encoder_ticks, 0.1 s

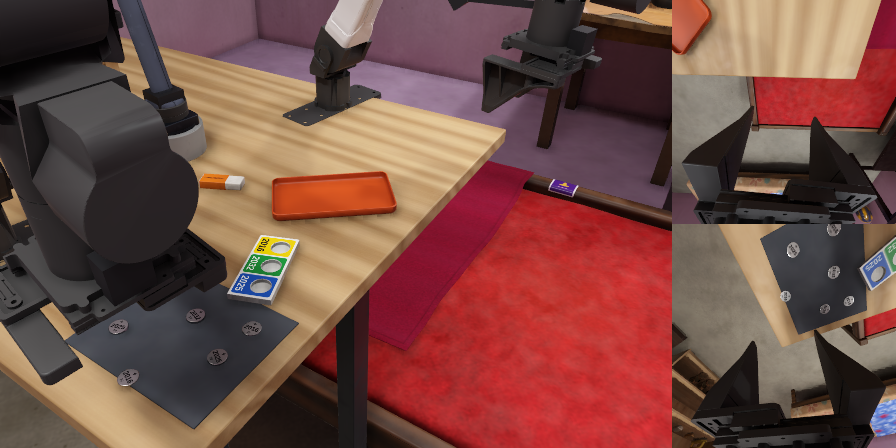R joints 0 28 71 84 89 0, 399 -294 118, -4 2 -100, 0 100 2, 75. L joints 0 28 72 83 88 0, 399 294 112, -6 -4 -100, 0 100 -4, 75. Camera 754 -385 421, -58 57 -58, 71 70 -2
2052,2363,2860,2998,3056,2053,75,2048,2368,2869,2991,3047,2047,75

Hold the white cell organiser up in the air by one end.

2052,2363,2860,2998,3056,2053,62,2048,2368,2869,2991,3047,2047,72
